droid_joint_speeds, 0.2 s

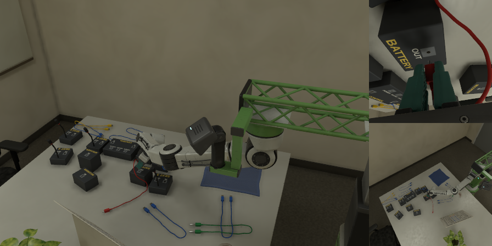R joints -9 74 96 53 -55 -53 -53, 1002 -234 125, 53 -5 -85, 9 100 0, 14. Torso joints 486. Base. Camera 183 1110 1314, 32 -79 -51, -93 -36 -3

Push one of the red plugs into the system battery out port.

[0.01, -0.02, 0.02, 0.00, 0.06, 0.01, -0.07, 1.00, 0.000, 0.000, 0.000, 0.00]
